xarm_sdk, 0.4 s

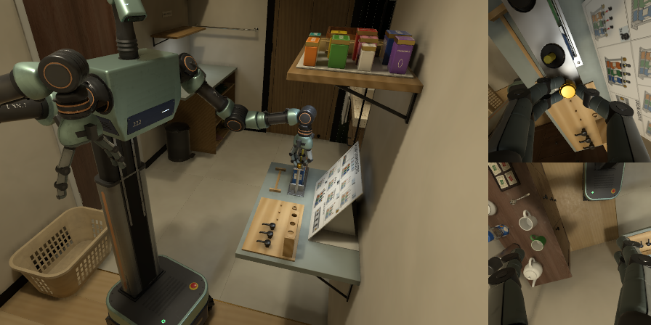R 331 -395 490, 0 0 -100, 0 100 0, 126, tips 0 -75 146, 12 74 147, -12 74 147. L 542 448 167, 0 0 -100, 98 -22 0, 15, tips 0 16 145, 12 -15 146, -12 -16 146. Base. Camera 916 -744 882, -42 75 -51, 87 50 3
right.set_servo_cartesian([331.1, -395.0, 490.4, 180.0, -0.1, -180.0])
right.set_gripper_position(850)
right.move_thumb(0.0, -74.9, 145.6)
right.move_index(11.5, 73.6, 146.7)
right.move_middle(-11.5, 73.6, 146.7)
left.set_servo_cartesian([541.6, 448.1, 166.9, -179.8, 0.1, 77.4])
left.set_gripper_position(98)
left.move_thumb(0.0, 16.2, 144.8)
left.move_index(11.5, -15.3, 146.5)
left.move_middle(-11.5, -15.6, 146.4)
base.move(0.0, 0.0, 0.0)

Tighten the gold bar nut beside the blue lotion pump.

right.set_servo_cartesian([331.2, -395.3, 490.3, 179.9, -0.1, -180.0])
left.set_servo_cartesian([540.6, 446.8, 164.7, -179.9, 0.0, 33.2])
left.set_gripper_position(1)
left.move_thumb(0.0, 3.0, 139.4)
left.move_index(11.5, -4.1, 142.1)
left.move_middle(-11.5, -4.6, 142.8)
base.move(0.0, 0.1, 0.0)
